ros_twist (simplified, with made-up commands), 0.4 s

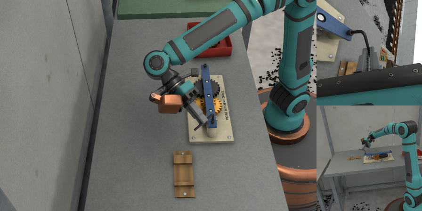R 457 471 127, -69 55 -47, -38 29 88, 5. Camera 469 1198 971, 11 -67 -73, -99 -13 -4

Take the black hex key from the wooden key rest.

twist: {linear: {x: -0.001, y: 0.007, z: -0.005}, angular: {x: 0.00, y: 0.00, z: 0.11}}
gripper: {position: 0.000}
